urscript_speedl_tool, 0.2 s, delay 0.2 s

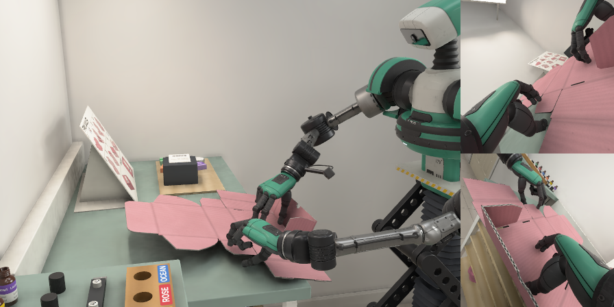R 104 499 1163, -24 97 -6, -70 -21 -69, 78, tips 15 1 124, 24 93 126, 6 94 125, -9 41 65, -22 40 59. L 18 480 949, -59 72 36, 48 67 -56, 39, tips 15 -19 125, 23 -74 125, 7 -74 125, -10 -40 66, -21 -40 59. Base. Camera 1377, 0 25 97, 100 1 0

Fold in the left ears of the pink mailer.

speedl(in_tool([0.000, 0.000, 0.000, 0.00, 0.00, 0.00]), a=5) # right
rq_move(47) # right
set_thumb([0.000, 0.000, 0.000]) # right
set_index([0.000, 0.000, 0.000]) # right
set_middle([0.000, 0.000, 0.000]) # right
set_ring([0.000, 0.000, 0.000]) # right
set_little([0.000, 0.000, 0.000]) # right
speedl(in_tool([0.024, -0.031, 0.023, 0.02, -0.02, 0.02]), a=5) # left
rq_move(150) # left
set_thumb([0.000, 0.000, 0.000]) # left
set_index([0.000, 0.000, 0.000]) # left
set_middle([0.000, 0.000, 0.000]) # left
set_ring([0.000, 0.000, 0.000]) # left
set_little([0.000, 0.000, 0.000]) # left
set_base([0.000, 0.000, 0.00])
